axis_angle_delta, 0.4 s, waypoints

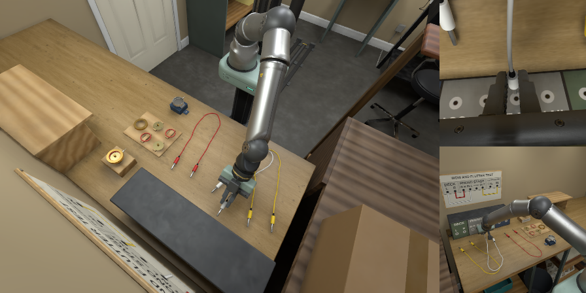R 705 330 59, 57 0 -82, 0 100 0, 12. Base. Camera 895 378 742, -45 -24 -86, -55 83 6

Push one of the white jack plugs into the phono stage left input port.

position: 0.4 0.0 0.0; rotation: 0.17 -0.51 -0.84 0.1; gripper: 0.0
base: 0.0 0.0 0.0
